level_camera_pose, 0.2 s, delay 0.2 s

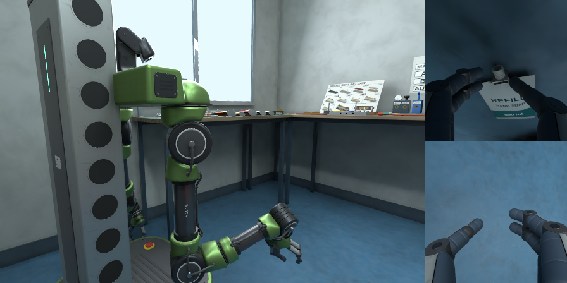R 298 577 756, 53 82 21, 79 -38 -48, 38, tips 0 -28 145, 12 27 147, -12 27 147. L -500 812 1249, -11 97 -22, 97 6 -22, 38, tips 0 28 145, 12 -27 147, -12 -27 146. Base. Camera 864, 0 15 99, 100 1 0
R574644439553582521579462452038t500500500i500500500m500500500 L375703562489597478597506478038t500500500i500500500m500500500 B500500500

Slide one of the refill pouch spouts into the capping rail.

Ri500499500m500499500 L375709562489597478597506478038
